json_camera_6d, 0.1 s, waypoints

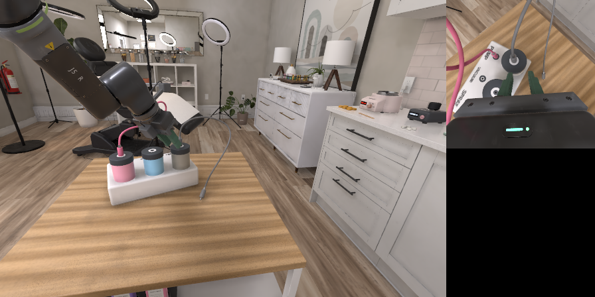R -157 -17 633, 30 58 75, 87 16 -47, 32. Base. Camera 1215, 3 -92 -40
{"arm": {"position": [-0.157, -0.017, 0.633], "rotation": [0.392, -0.796, 0.462, 0.870, 0.158, -0.466], "gripper": 0.032}, "base": [0.000, 0.000, 0.000]}

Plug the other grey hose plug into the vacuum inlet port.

{"arm": {"position": [-0.127, 0.014, 0.614], "rotation": [0.362, -0.671, 0.647, 0.916, 0.128, -0.379], "gripper": 0.033}, "base": [0.000, 0.000, 0.000]}
